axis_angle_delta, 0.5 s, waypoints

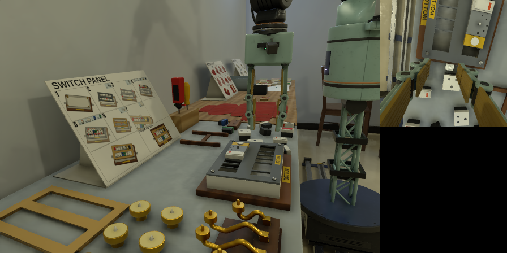R 358 769 114, 1 3 -100, 100 5 1, 57. Base. Camera 284 1505 304, 38 -89 -26, -92 -38 -5

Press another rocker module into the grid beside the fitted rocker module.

position: -3.9 -9.6 -3.4; rotation: -0.71 0.39 0.58 1.9; gripper: 5.7
base: 0.0 0.0 0.0
